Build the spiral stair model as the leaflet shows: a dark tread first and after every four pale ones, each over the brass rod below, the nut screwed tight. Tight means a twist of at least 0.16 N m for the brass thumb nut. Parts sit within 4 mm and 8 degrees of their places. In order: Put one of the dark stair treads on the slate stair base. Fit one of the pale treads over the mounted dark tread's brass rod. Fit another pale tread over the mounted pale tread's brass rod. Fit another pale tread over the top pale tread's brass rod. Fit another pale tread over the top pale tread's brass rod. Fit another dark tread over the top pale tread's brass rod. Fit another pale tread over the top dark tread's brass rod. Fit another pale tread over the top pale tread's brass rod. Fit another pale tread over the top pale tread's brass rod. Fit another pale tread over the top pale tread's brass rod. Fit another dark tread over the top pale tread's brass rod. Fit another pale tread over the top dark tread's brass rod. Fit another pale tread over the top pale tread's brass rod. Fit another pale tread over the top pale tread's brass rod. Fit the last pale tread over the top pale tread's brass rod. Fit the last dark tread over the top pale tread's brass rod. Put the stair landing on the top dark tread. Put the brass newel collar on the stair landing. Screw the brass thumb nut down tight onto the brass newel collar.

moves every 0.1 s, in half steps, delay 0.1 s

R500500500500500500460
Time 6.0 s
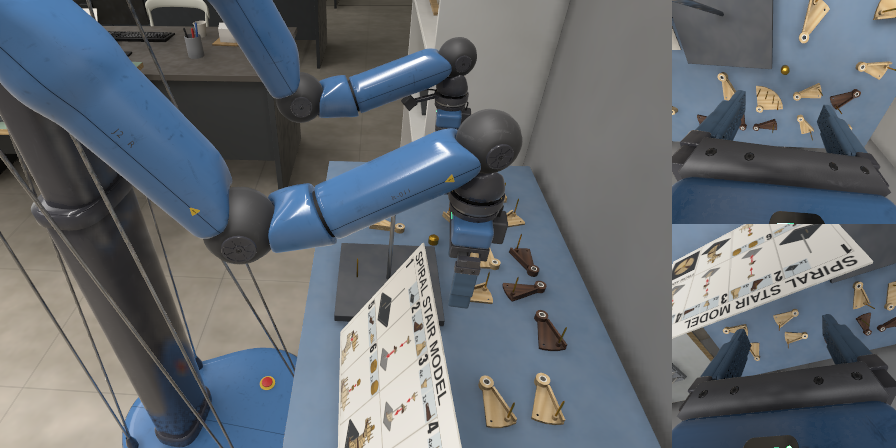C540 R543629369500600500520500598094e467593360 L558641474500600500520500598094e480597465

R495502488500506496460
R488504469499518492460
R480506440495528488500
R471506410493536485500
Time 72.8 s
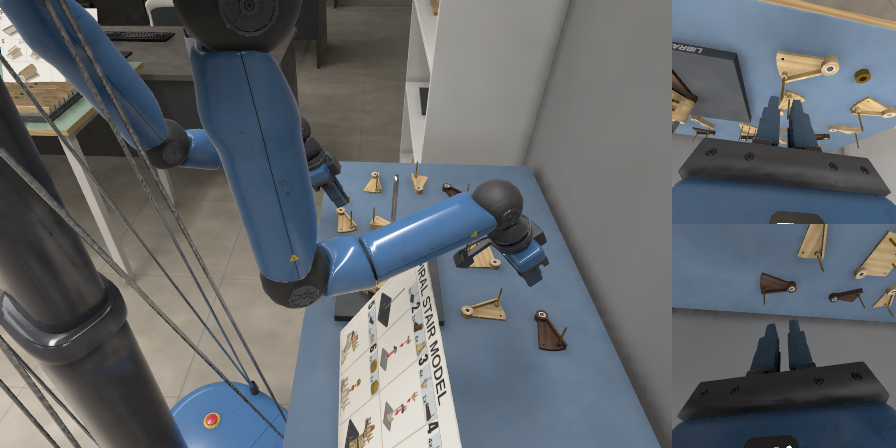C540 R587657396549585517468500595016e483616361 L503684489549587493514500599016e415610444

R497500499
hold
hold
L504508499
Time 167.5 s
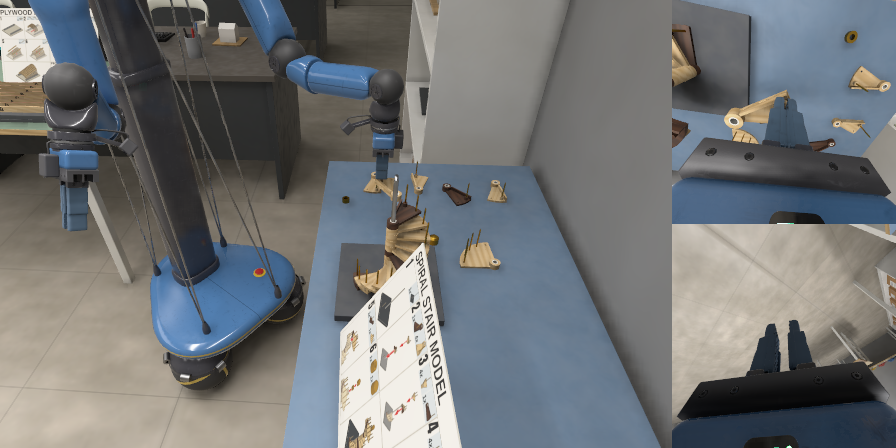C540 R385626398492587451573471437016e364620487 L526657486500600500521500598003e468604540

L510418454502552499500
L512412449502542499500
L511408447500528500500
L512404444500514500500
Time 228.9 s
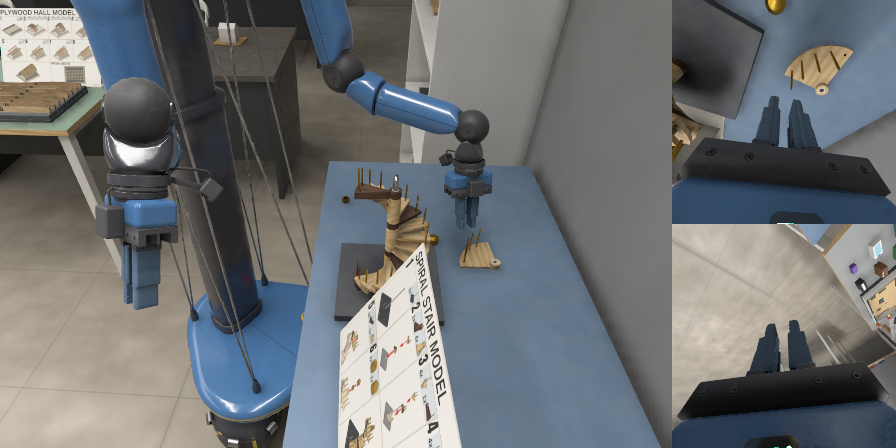C540 R436611343492587451573471438016e414605432 L575680455505596474598501521016e505601507

L501520497
L498504501
hold
hold
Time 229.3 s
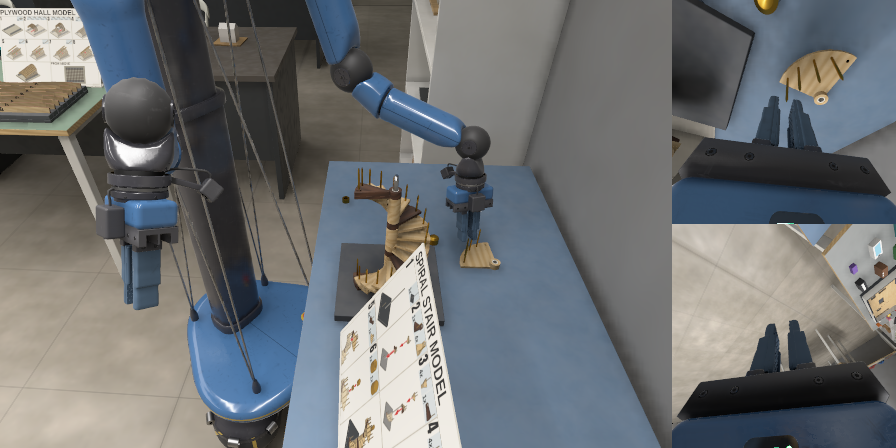C540 R436611343492587451573471438016e414605432 L575685455505597475598500522016e506600506

L504512498
L507526495
L507546490
L505562487
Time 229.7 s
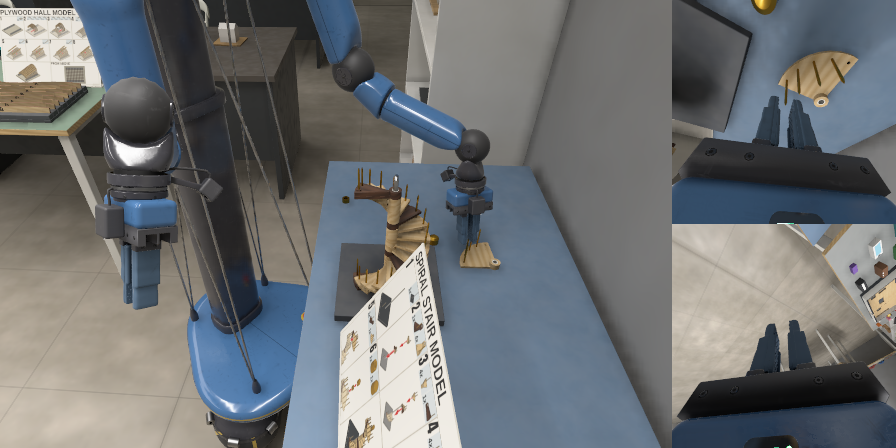C540 R436611343492587451573471438016e414605432 L576689454506597475598500522016e511598504

L504552489
L502530495
L501514497
hold
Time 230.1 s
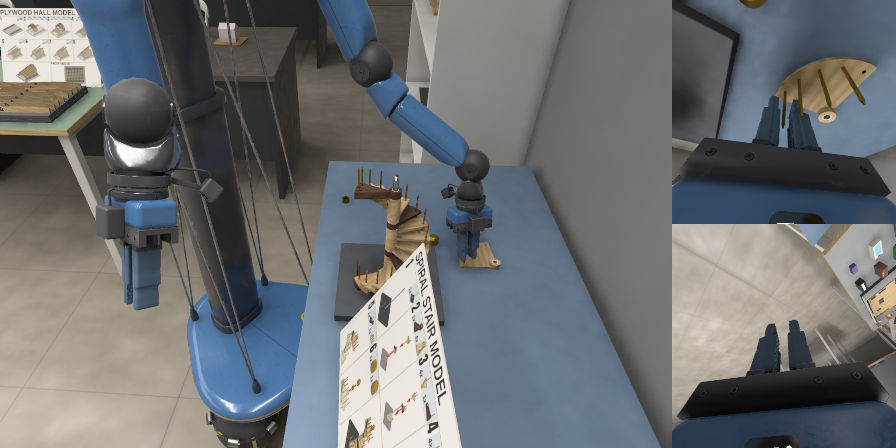C540 R436611343492587451573472438016e414605432 L577699452505597475598500522016e518594499

hold
hold
L498500501500500500484
hold
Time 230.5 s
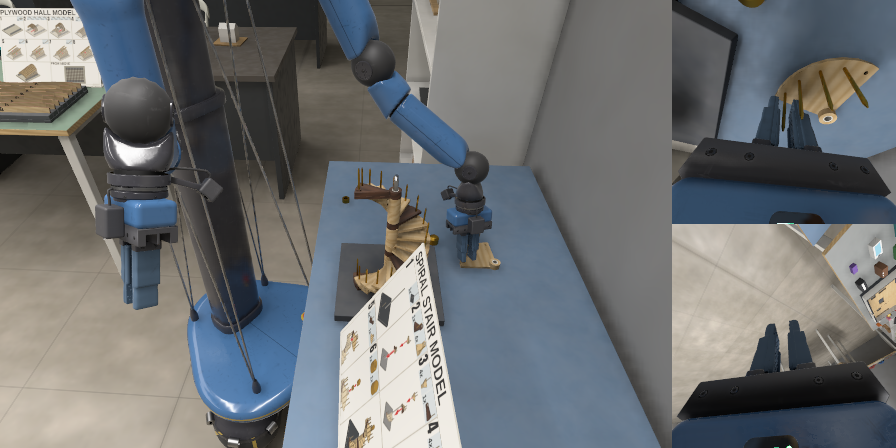C540 R436611343492587451573471438016e414605432 L577699452506597475598500522016e518594499

hold
hold
hold
L500498500
hold
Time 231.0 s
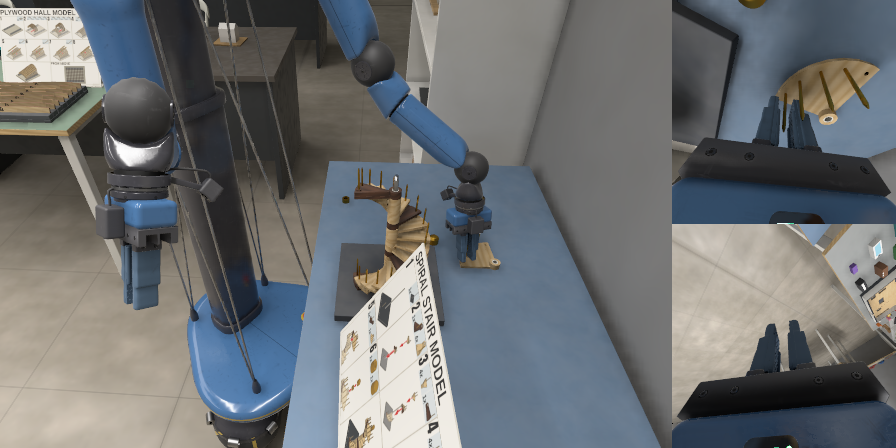C540 R436611343492587451573471438016e414605432 L577699452506597475598500522013e518594499

hold
L500498500
L500484500
L500466500
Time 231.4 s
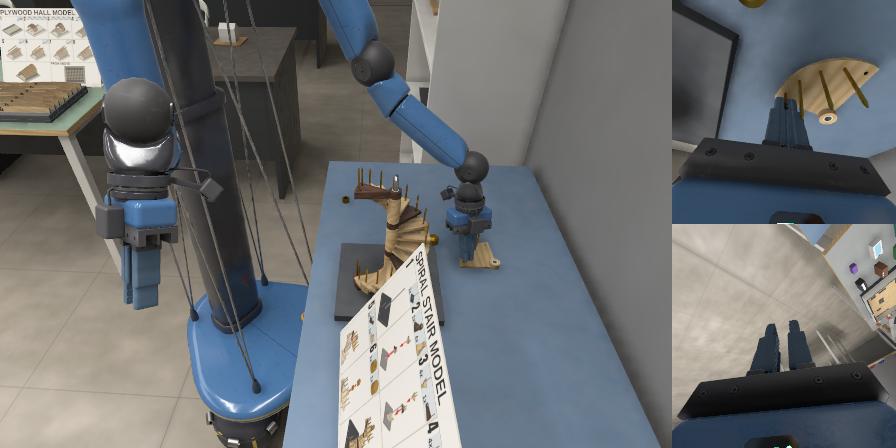C540 R436611343492587451573472438016e414605432 L577697452506597475598500522003e517595500

L500442500
L500426500
L498436501
L498458501
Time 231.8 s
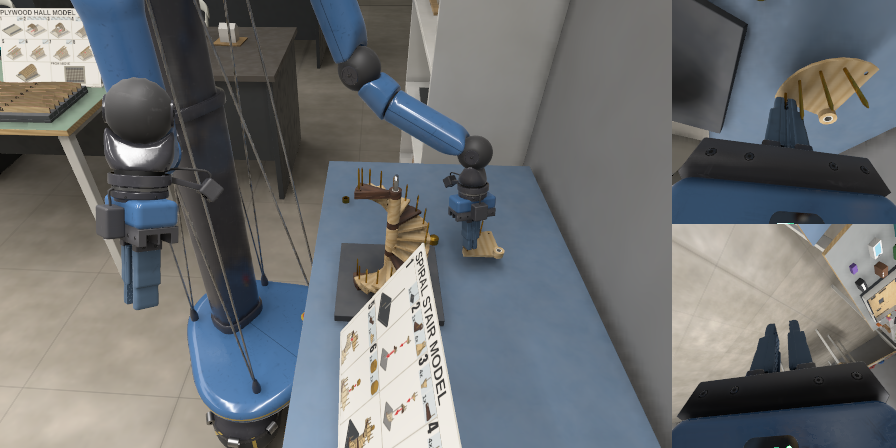C540 R436611343492587451573471438016e414605432 L577684452506597475598500522003e508599505

L500480500
hold
hold
hold
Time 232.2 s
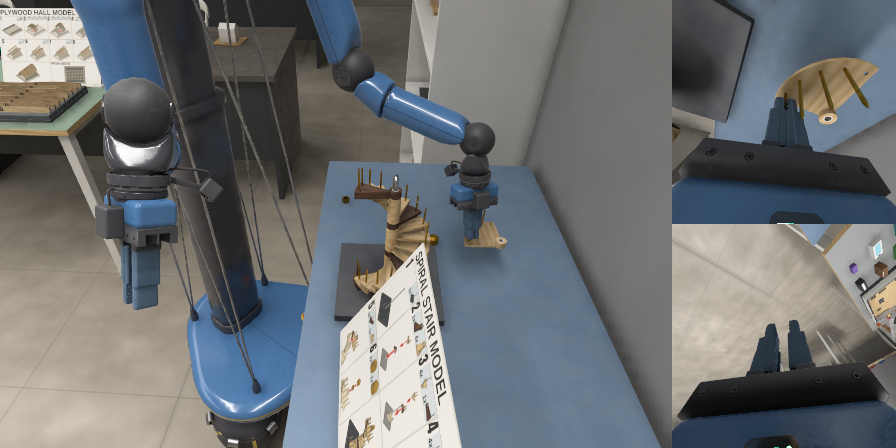C540 R436611343492587451573471438016e414605432 L577681452506597475598500522003e508600505

B499500500
B492502500
B479505500
B465508500
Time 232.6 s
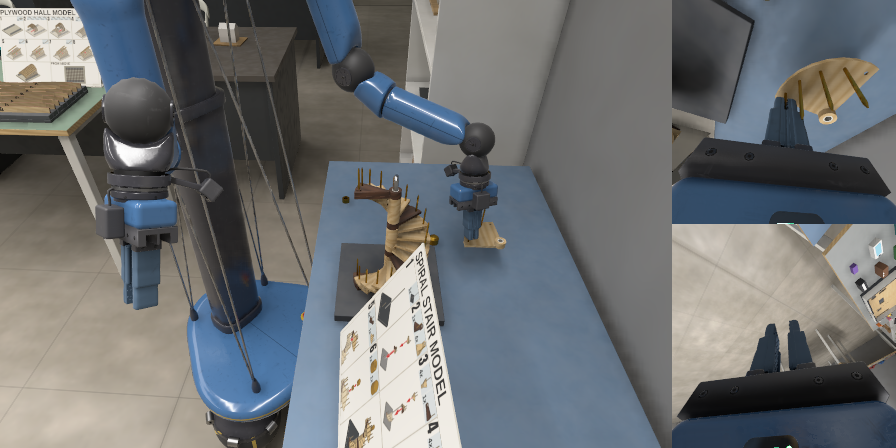C540 R435611344492587451573472438016e412605435 L576682454505597475598500522003e505600509

B454510500
B447512500
B446513500
B449512500
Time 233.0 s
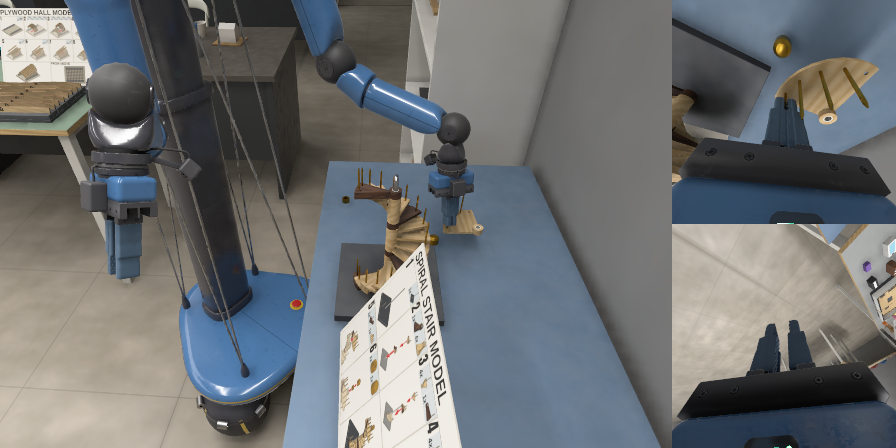C540 R421610362492587451573471438016e398605453 L562681472506597475598500522003e491600527

B457510500
B468507500
B483504500
hold
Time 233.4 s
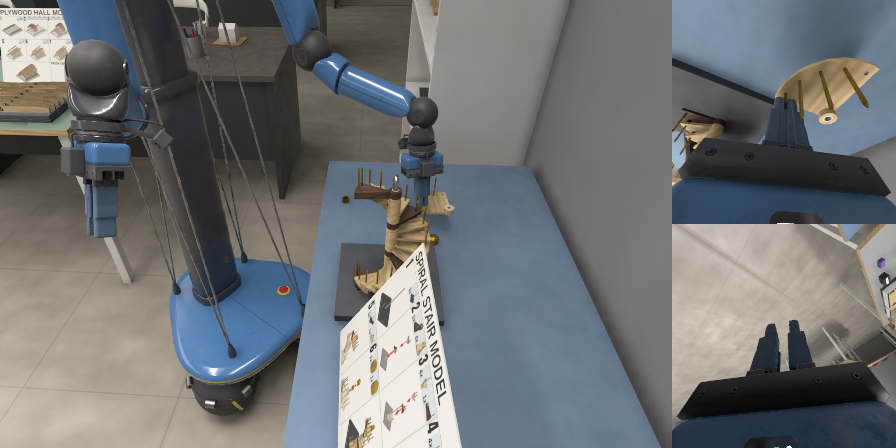C540 R410610377492586450573471438016e388605465 L551681486506597474598500522003e482600539

hold
hold
hold
hold
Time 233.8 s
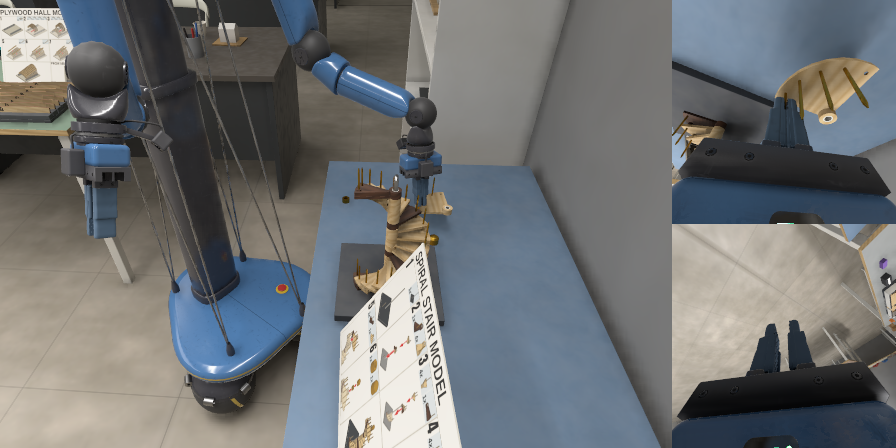C540 R411611375492587451573472438016e389605465 L552682485505597475598500522003e482600538

hold
hold
hold
hold
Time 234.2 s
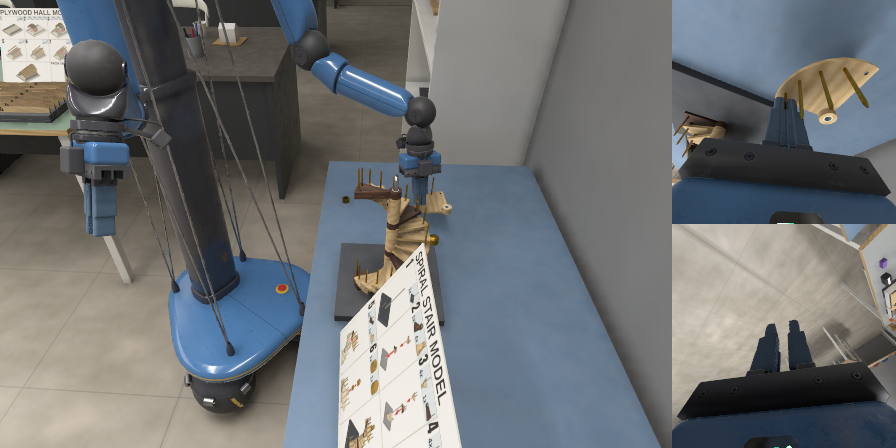C540 R410610376492587450573471438016e388605465 L551681486506597475598500522003e482600539

L500478496
L499450492500498500500
L495424483500492500500
L493404470500484500500
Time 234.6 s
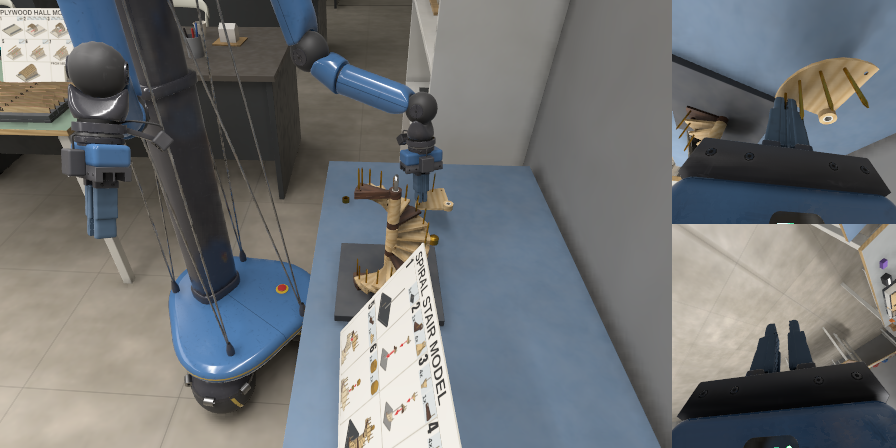C540 R411611376492587451573472438016e389605465 L551674484506597475597500523003e480600539

L491398460501478502500
L488400453502474504500
L487406447503470503500
L485408441503468503500
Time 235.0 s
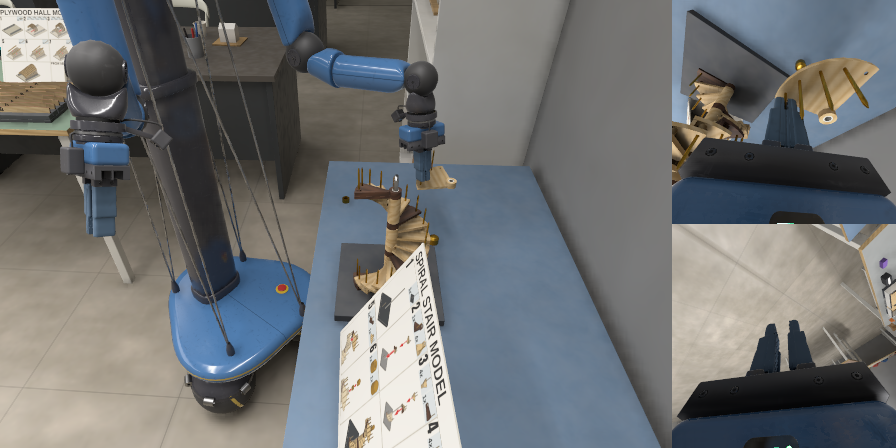C540 R410611376492587451573471438016e389605465 L548652475510597477592500540003e479600535

L480412439503468503500
L475416439503466503500
L472420436505464502500
L468426433504462500500
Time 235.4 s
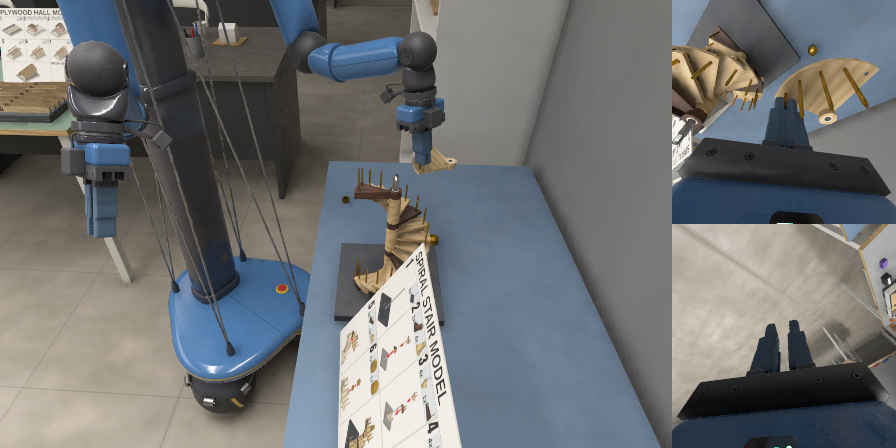C540 R411611376492587451573471438016e389605465 L544633462513598483578500563003e482596525

L465434430504460498500
L462440429504458498500
L458448429501456497500
L453456429498454496500
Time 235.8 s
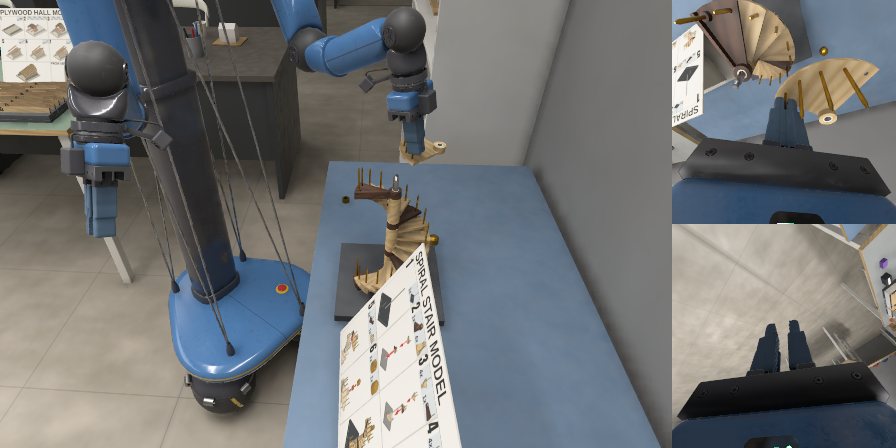C540 R411611376492587451573471438016e389605465 L536618446518598491554497584003e483589511

L449466429496452495500
L445476430496450495500
L440490435496448495500
L441502441496450495500
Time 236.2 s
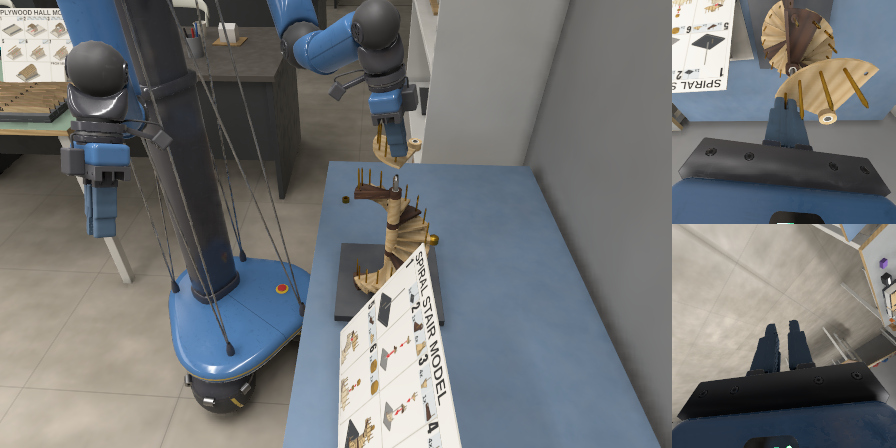C540 R411611376492587451573471438016e389605465 L524612430524597498519498598003e478582499

L455510457497462497500
L470512472498474501500
L486508489498486501500
hold
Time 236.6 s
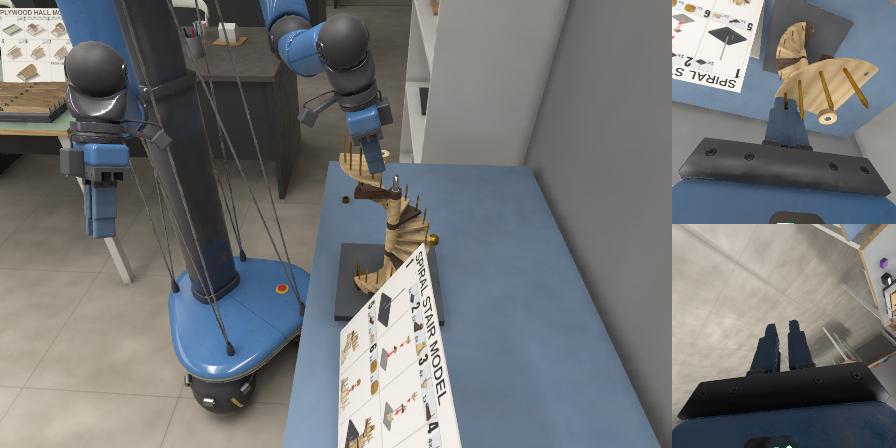C540 R410611376492587451573471438016e389605465 L515614421526597503492499600003e475578493

L501500502
hold
L502498499
L516500497
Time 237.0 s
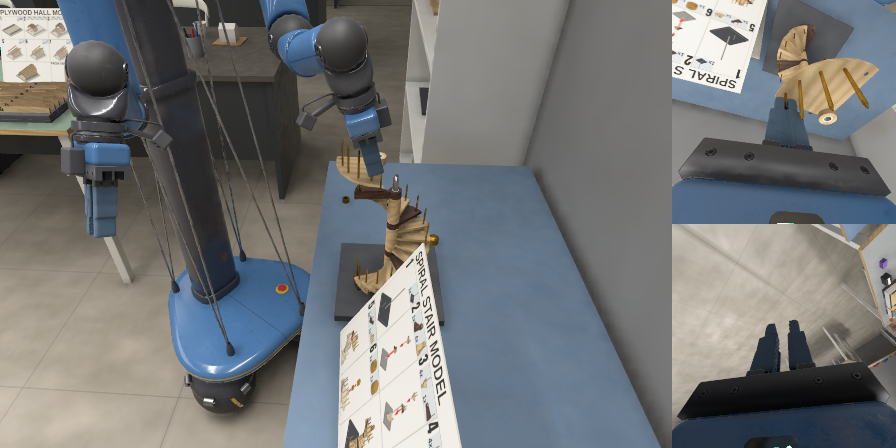C540 R411611376492587451573471438016e389605465 L515614422526597502492500600003e475578493

L533502494
L539502494500498500500
L534504494
L523506497
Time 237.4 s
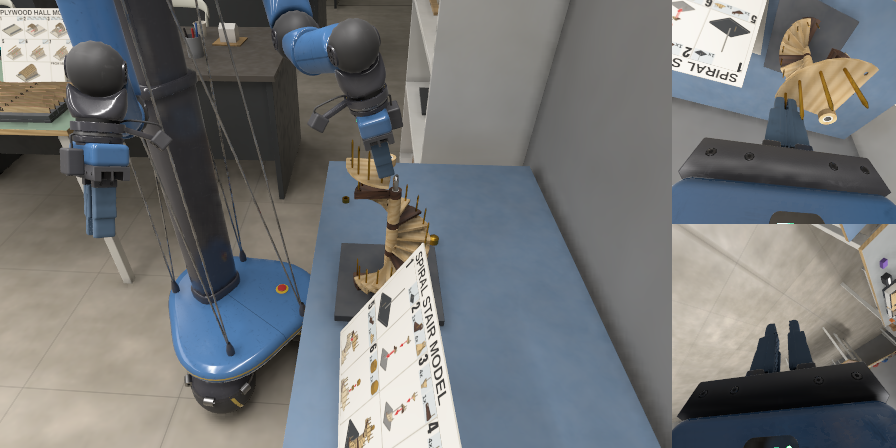C540 R411611376492587451573471438016e389605465 L522615420526597503491500600003e479575491

L510506498
L502508499
L500510500
L500514500
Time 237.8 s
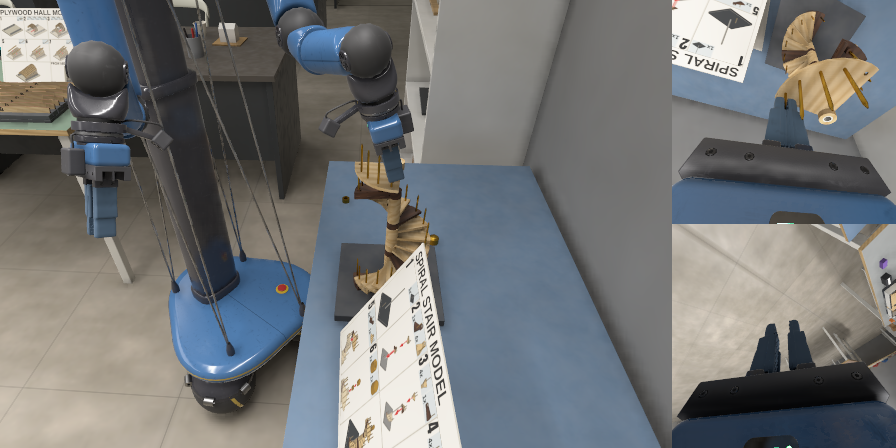C540 R411611376492587451573471438016e389605465 L524617420526597503491500600003e480575491

L500518500
L501516502
L500512500
L498512501
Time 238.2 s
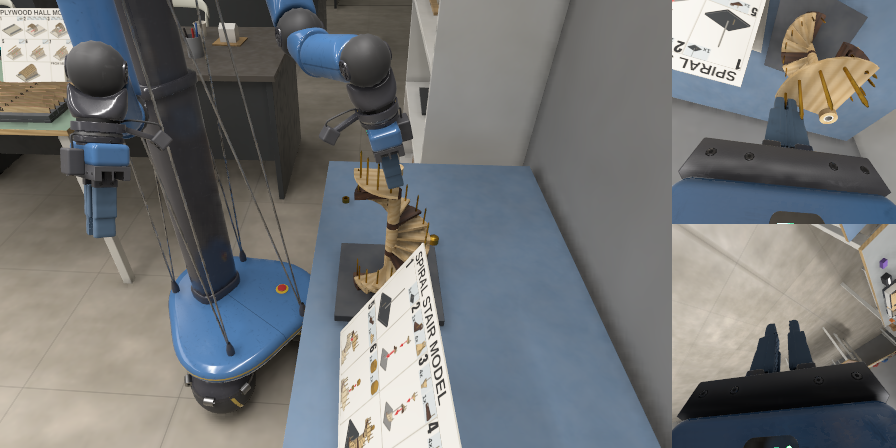C540 R411611376492587451573471438016e389605465 L524620420526597503491500600003e480575492

L498514501
hold
hold
hold
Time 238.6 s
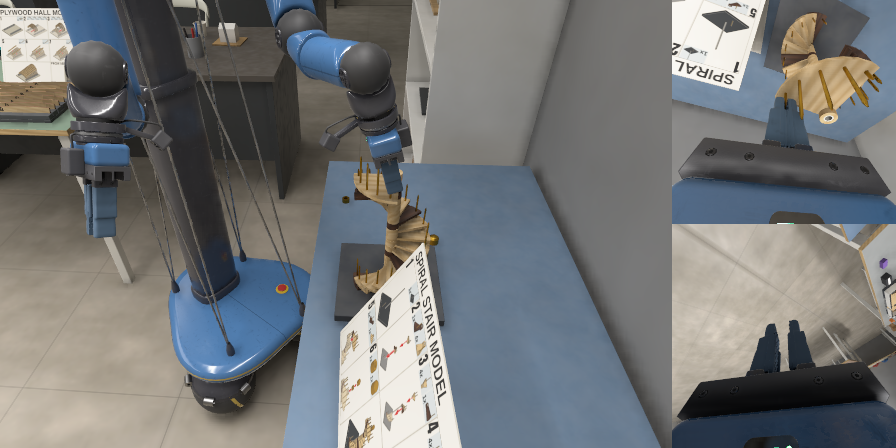C540 R411611376492587451573471438016e389605465 L524623420526597503491500600003e479576492

L498512501500504500500
L496526502500506500500
L496526502500504500500
L498520501
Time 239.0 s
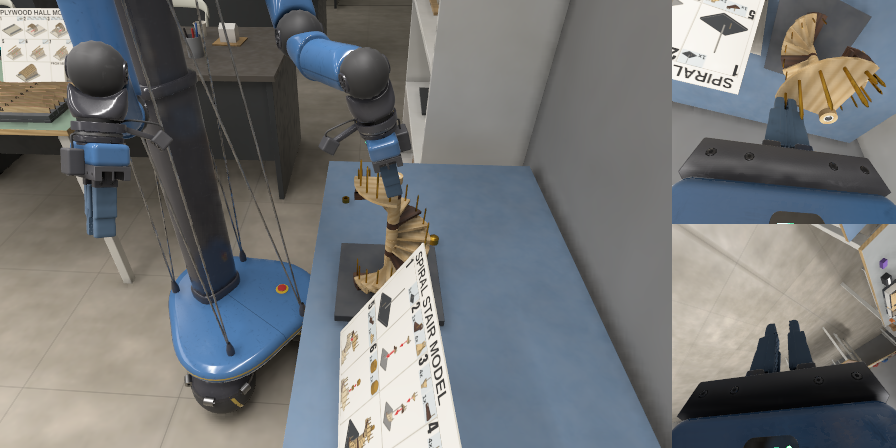C540 R411611376492587451573471438016e389605465 L524626420526597502494500600003e479577493

L500516500
L500510500
L500504500
hold
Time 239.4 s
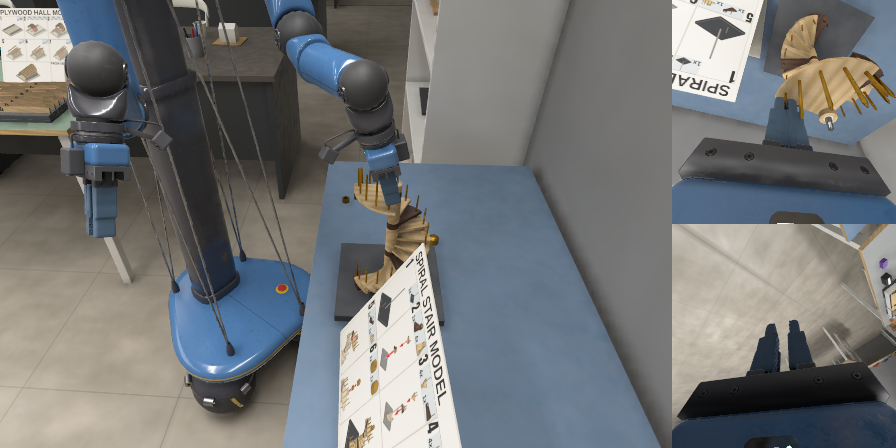C540 R411611376492587451573471438016e389605465 L524629420526597502494500600003e479577493

hold
L500500500501500502537
hold
hold
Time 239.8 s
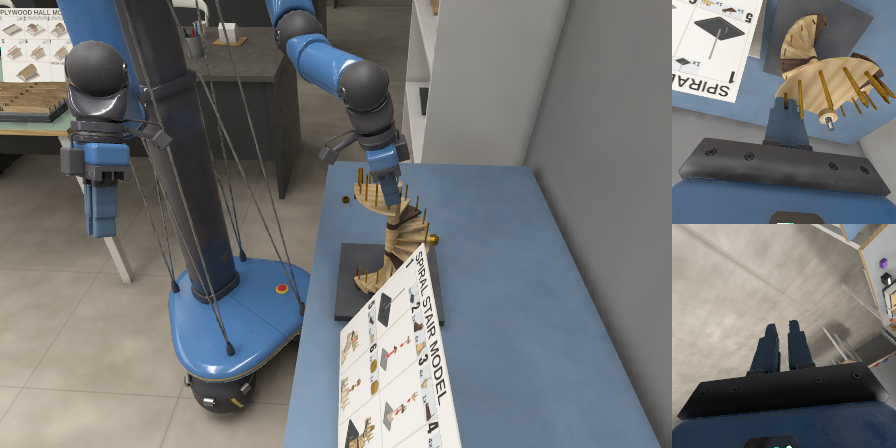C540 R411611376492587451573471438016e389605465 L524629420525597502494499600003e479576493

hold
hold
hold
hold
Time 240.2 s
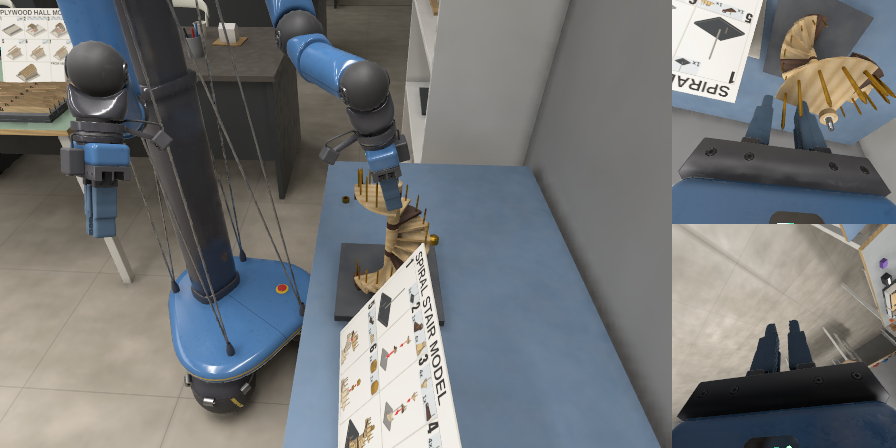C540 R411611376492587451573471438016e389605465 L524630420525597502494499600040e479576493

hold
L500488500
L500466500
L500446500
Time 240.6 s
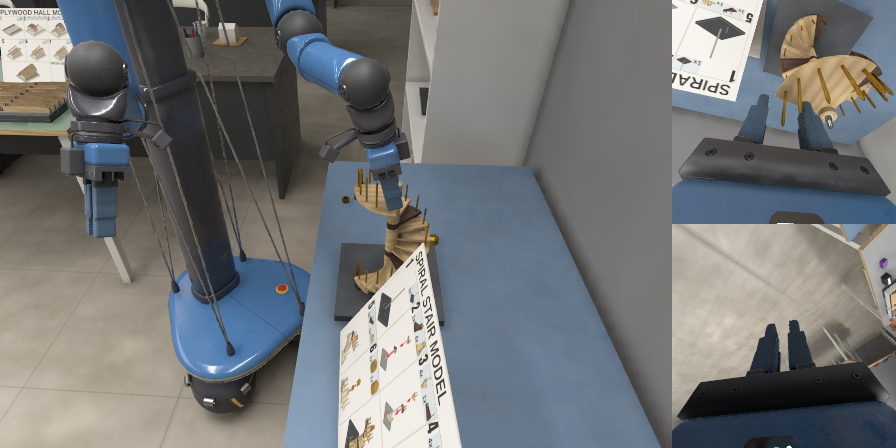C540 R411611376492587451573471438016e389605465 L524626420525597502494499600040e479576492

L498432501
L502438525498500501500
L509464566499500503500
L512500597500500504500
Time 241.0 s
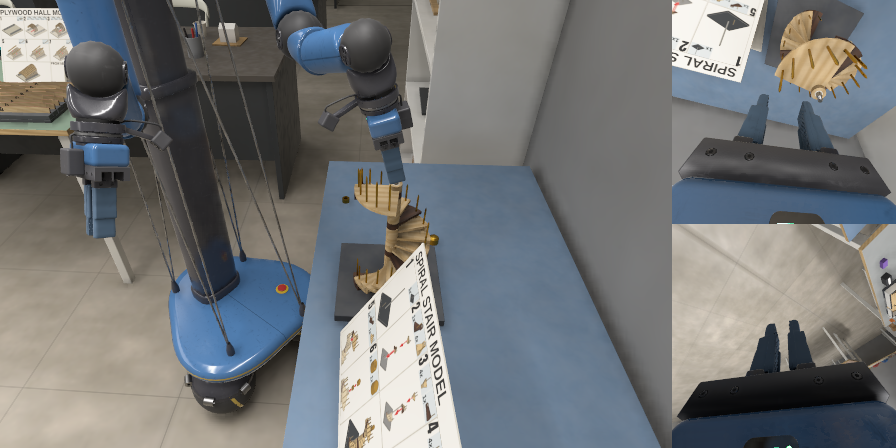C540 R410611376492587451573471438016e389605465 L524614426525597501494500600040e480580496

L512526611498500505500
L509544614496500506500
L503554610496500506500
L497558606497500503500
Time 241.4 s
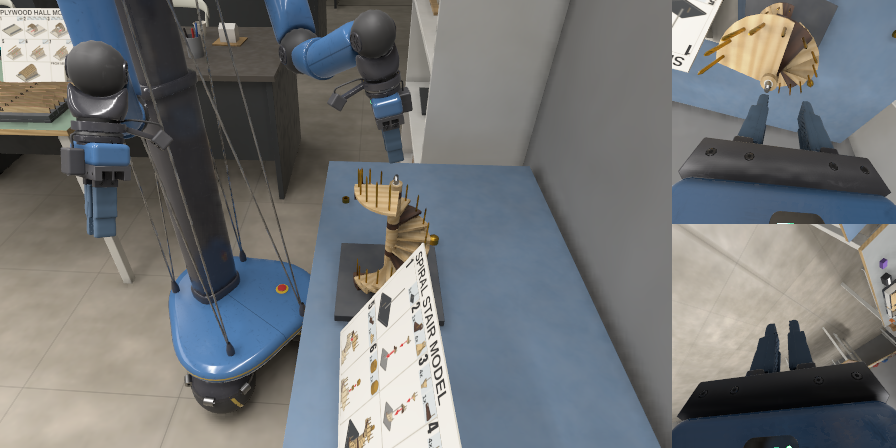C540 R411611376492587451573471438016e389605465 L526622450520598498495504600040e477594516

L493560604497500503500
L490564601498500505500
L487568600501500506500
L484570597501500506500
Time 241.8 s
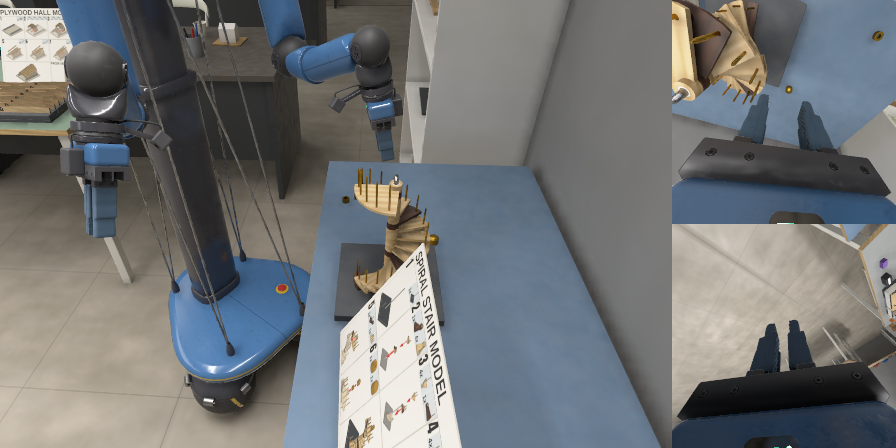C540 R410611376492587451573471438016e389605465 L524638476516599496495505600040e468602536

L480574594501500508500
L477576591504500509500
L473578588504500509500
L470580585504498509500
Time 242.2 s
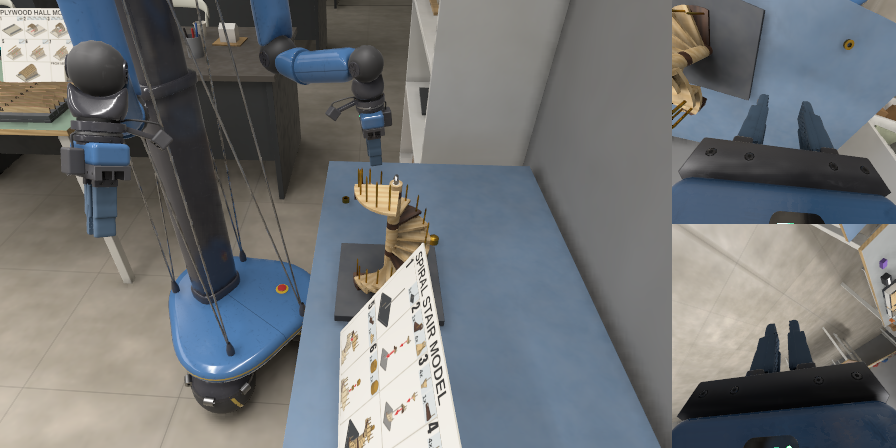C540 R411611376492587451573471438016e389605465 L519654494510599497494503600040e458605551

L467582583504498509500
L462584578504500509500
L460586572502500510500
L457590567501500508500
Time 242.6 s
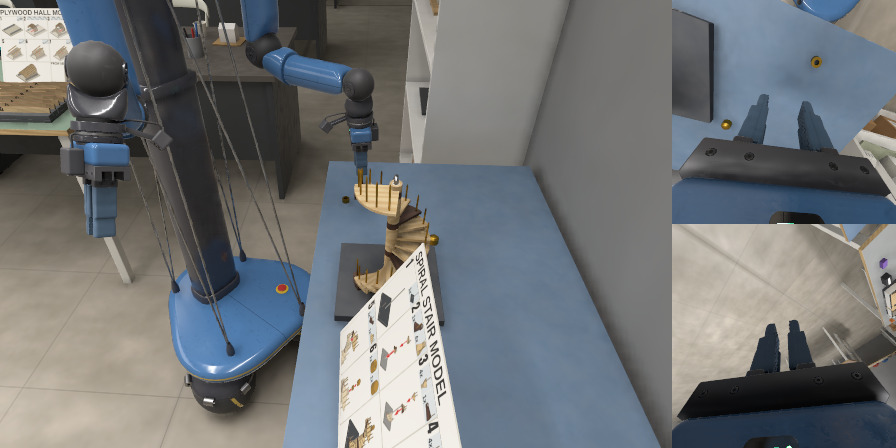C540 R410611376492587451573471438016e389605465 L511673511502600500494500600040e447605560

L455594561
L462584547501500502500
L474566529
L487540515
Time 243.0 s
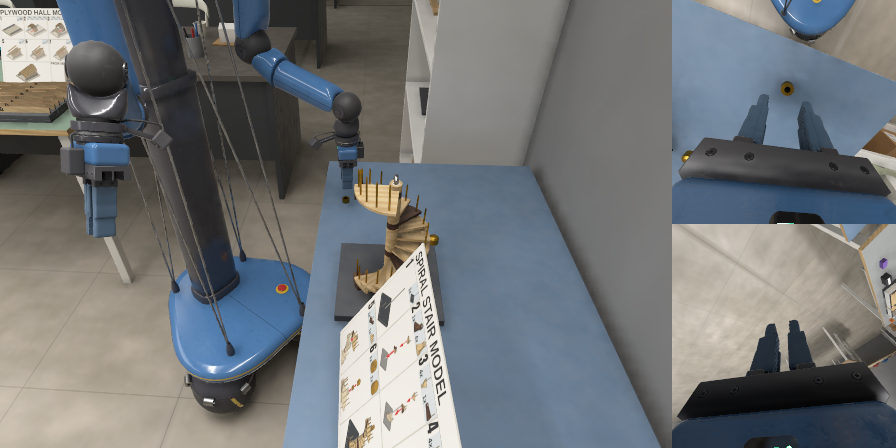C540 R410611376492587451573471438016e389605465 L503691521500600500494500600040e441604563

L494516507
L498502501
hold
hold
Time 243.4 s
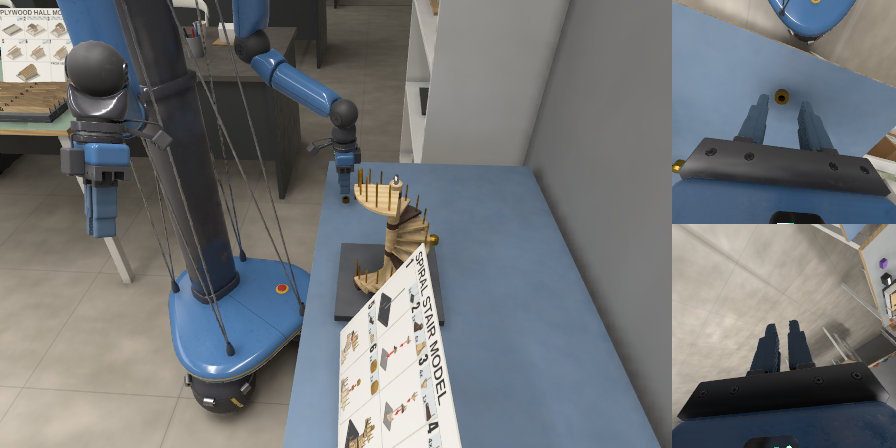C540 R411611376492587451573471438016e389605465 L502693522500600500494500600040e441604563

L502508499
L505520498
L507538497
L505548498
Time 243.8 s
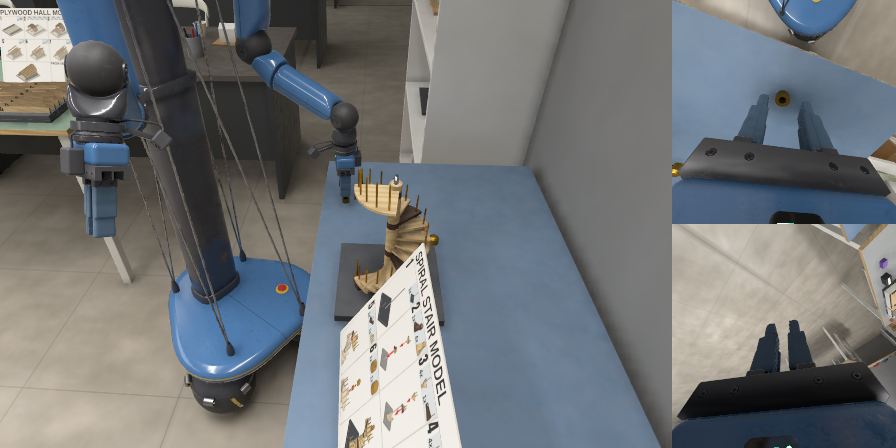C540 R410611376492587451573471438016e389605465 L503698522500600500494500600040e444604562

L502540499
L502526499
L500512500
hold
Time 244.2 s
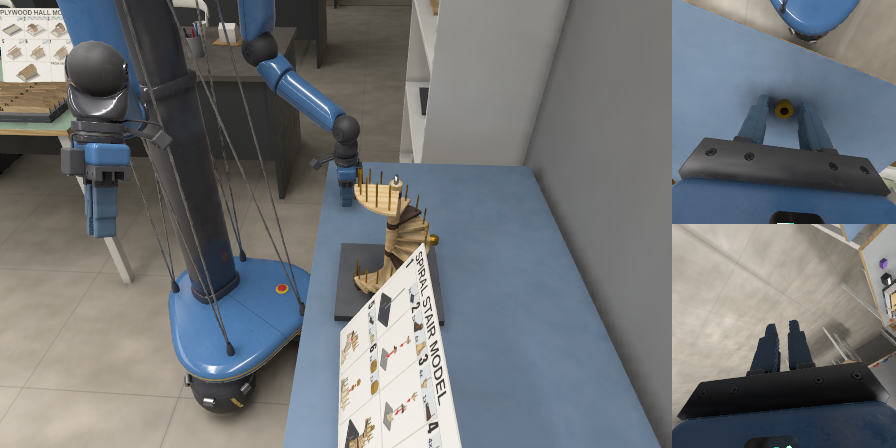C540 R411611376492587451573471438016e389605465 L504705522500600500494500600040e447605560

hold
L498500501500500500460
L501500502
hold
hold
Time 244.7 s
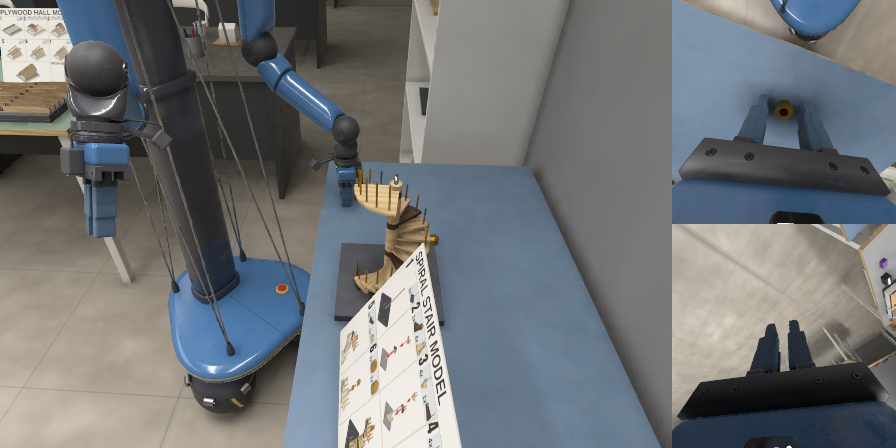C540 R411611376492587451573471438016e389605465 L504705522500600500494500600040e447605560

hold
hold
hold
hold
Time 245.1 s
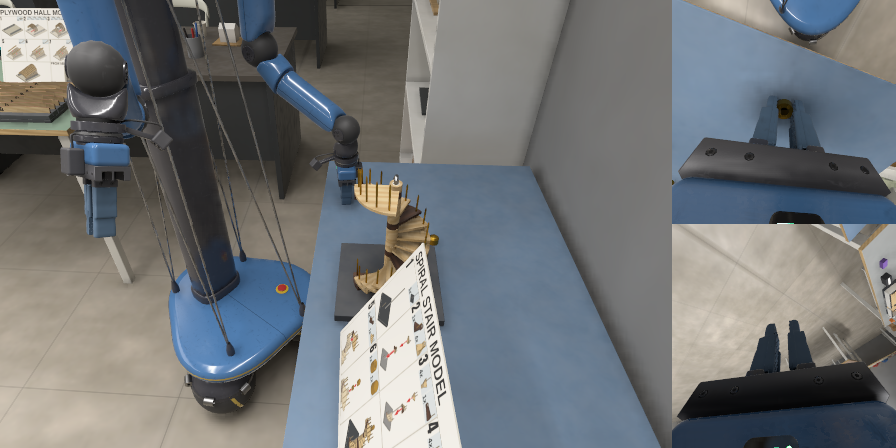C540 R410611376492587451573471438016e389605465 L504705522500600500494500600019e447605560

L500488500
L499466498
L507438495
L524414489
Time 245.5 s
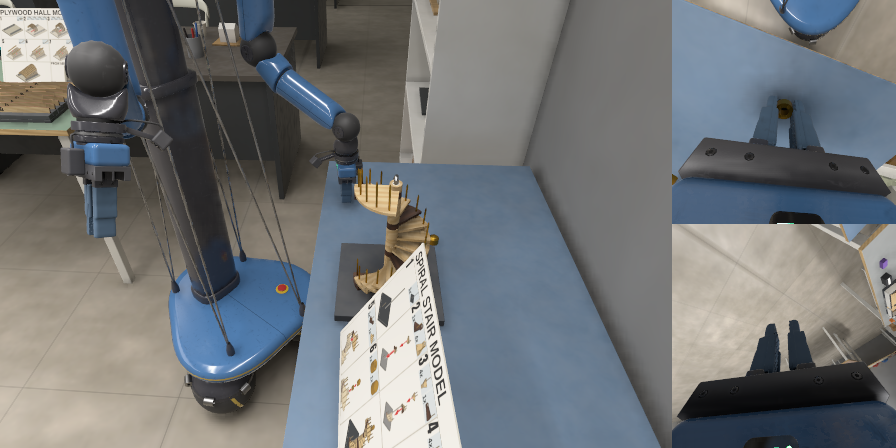C540 R411611376492587451573471438016e389605465 L504697521500600500494500600019e444604561

L542406477
L556412464
L564420452500502500500
L564426443499502498500
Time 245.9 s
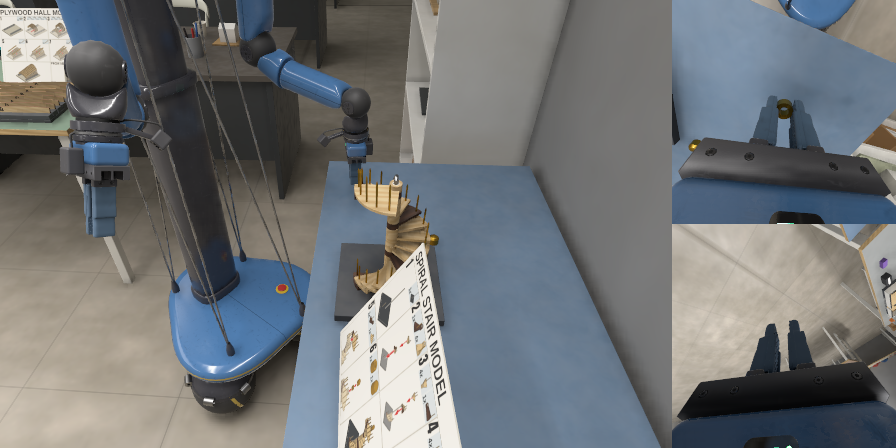C540 R410611376492587451573471438016e389605465 L515678514500600500494500600019e450605558

L563426435497500497500
L556428429497500497500
L548430426497502497500
L541430420497502497500
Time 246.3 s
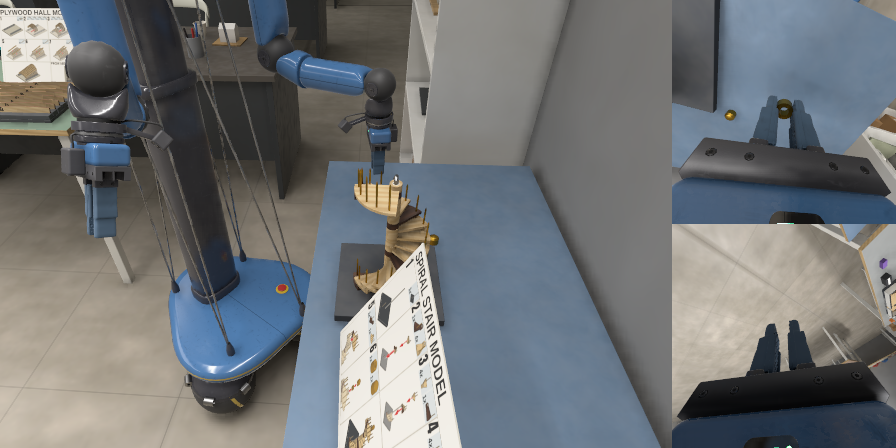C540 R411611376492587451573471438016e389605465 L527664501502600498495502600019e463605548

L534430415
L527432414
L519434410501502502500
L512434409502502504500
